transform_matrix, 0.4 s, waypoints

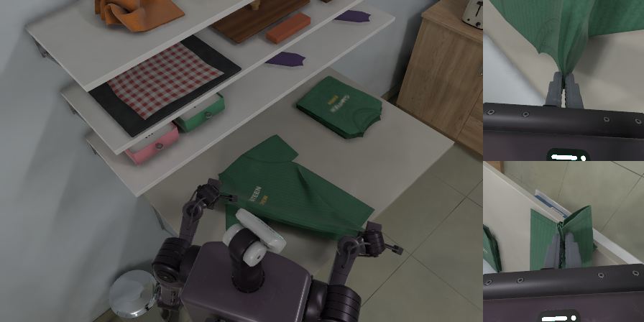R 485 -296 115, 56 -1 -83, -82 3 -56, 5. L 502 312 113, 56 20 -81, -82 2 -57, 5. Base. Camera -314 -170 1495, 57 24 -79, 32 -94 -6
right matrix: -0.029 -0.825 0.565 0.485 -1.000 0.028 -0.012 -0.296 -0.006 -0.565 -0.825 0.115; gripper: 0.005
left matrix: 0.095 -0.825 0.557 0.502 -0.979 0.022 0.201 0.312 -0.178 -0.565 -0.806 0.113; gripper: 0.005
base: 0.000 0.000 0.000

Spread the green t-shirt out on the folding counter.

right matrix: -0.004 -0.817 0.577 0.492 -1.000 -0.002 -0.008 -0.304 0.008 -0.577 -0.817 0.115; gripper: 0.000
left matrix: 0.116 -0.821 0.559 0.493 -0.979 0.001 0.205 0.305 -0.169 -0.571 -0.803 0.112; gripper: 0.000
